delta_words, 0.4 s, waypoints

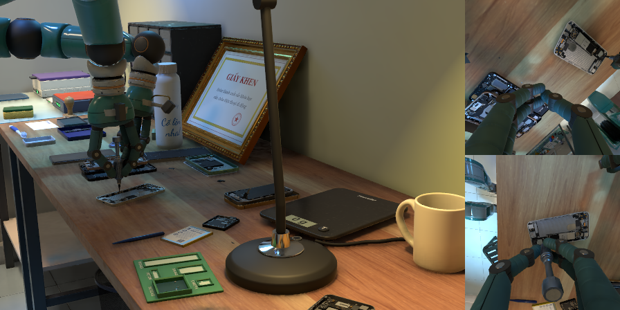R -233 325 1189, 1 100 1, 79 -1 62, 3, tips 0 -9 145, 12 9 146, -12 13 145. L -231 335 1342, -20 95 -23, -33 -29 -90, 0, tips 0 6 145, 12 -4 146, -12 -3 146. Base. Camera 391, -1 25 97, 100 2 0

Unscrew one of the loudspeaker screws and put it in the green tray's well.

R right 2 away 3 cw 49 close 3t500521489i500489495m500478489 L right 0t500498499i500502499m500502500 B500500500
